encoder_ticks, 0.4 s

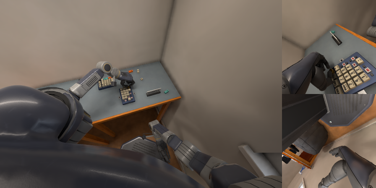R joints -29 20 -38 23 28 -109 8, 108 -149 656, -73 -62 27, -19 -19 -96, 96, tips 15 -12 123, 21 106 124, 4 106 125, -13 107 122, -28 104 102. L joints 75 51 -87 90 77 -64 -45, 469 259 840, 0 0 -100, -61 79 0, 1, tips 18 -35 107, 19 -58 108, 6 -44 74, -10 -41 66, -21 -39 60. Torso joints 593. Base. Camera 97 25 1438, 49 18 -86, 34 -94 0
1715,2274,1618,2314,2369,810,2141,96,15,-12,123,21,106,124,4,106,125,-13,107,122,-28,104,102,2899,2632,1056,3068,2920,1319,1536,1,18,-35,107,19,-58,108,6,-44,74,-10,-41,66,-21,-39,60,593,0,0,2048

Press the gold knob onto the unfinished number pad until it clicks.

1714,2275,1619,2314,2369,810,2141,96,15,-12,123,21,106,124,4,106,125,-13,107,122,-28,104,102,2899,2628,1054,3061,2918,1323,1530,0,17,-38,106,19,-51,108,6,-44,74,-10,-41,66,-21,-39,60,593,0,0,2048
